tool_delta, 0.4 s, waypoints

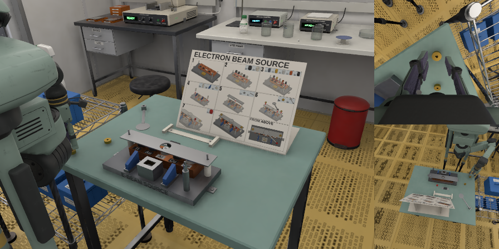R -427 546 895, 0 100 0, -46 0 89, 40. Base. Camera 595, -2 49 87, 100 5 0

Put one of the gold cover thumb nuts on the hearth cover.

R500500522500500500500 B500500500
